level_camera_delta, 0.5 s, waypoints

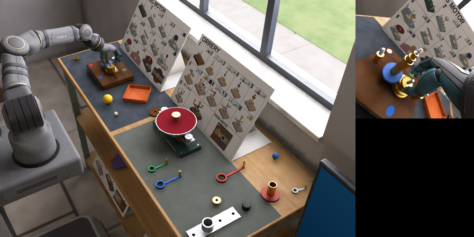R -293 964 1453, 0 100 0, 84 0 54, 36, tips 13 15 105, 20 63 105, 5 64 106. Base. Camera 1043, 0 66 75, 100 0 0

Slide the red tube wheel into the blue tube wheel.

R499462500500500500501t500500500i500500500m500500500 B500501500
